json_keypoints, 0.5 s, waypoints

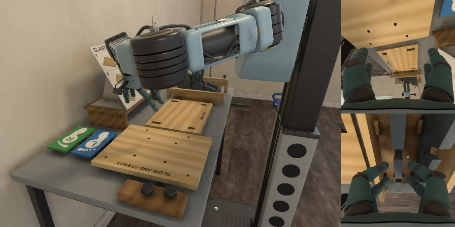R 355 -483 121, 0 1 -100, 0 -100 -1, 36, tips 19 -26 131, 19 26 131, -19 26 131, -19 -26 131. L 423 145 205, -11 -40 -91, 97 -26 0, 112, tips 19 66 131, 19 -66 131, -19 -66 131, -19 66 131. Base. Camera 91 821 499, 29 -86 -42, -95 -32 0
{"right": {"points": [355.5, -483.6, 241.3, 355.2, -454.9, 121.4, 355.1, -510.8, 121.1], "thumb": [18.6, -25.8, 130.8], "index": [18.6, 26.3, 131.2], "middle": [-18.6, 26.1, 131.2], "ring": [-18.6, -26.1, 131.2]}, "left": {"points": [436.3, 193.9, 314.4, 486.8, 128.2, 205.4, 359.6, 162.6, 205.4], "thumb": [18.6, 66.1, 131.0], "index": [18.6, -66.1, 131.0], "middle": [-18.6, -66.1, 131.0], "ring": [-18.6, 66.1, 131.0]}, "base": [0.0, 0.0, 0.000]}

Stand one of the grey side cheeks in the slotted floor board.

{"right": {"points": [355.6, -483.5, 215.3, 355.6, -455.1, 95.5, 355.5, -510.7, 95.2], "thumb": [18.6, -26.0, 130.9], "index": [18.6, 26.0, 130.7], "middle": [-18.6, 26.5, 130.7], "ring": [-18.6, -26.5, 130.7]}, "left": {"points": [436.1, 194.3, 314.0, 486.5, 128.6, 205.0, 359.4, 163.0, 205.0]}}
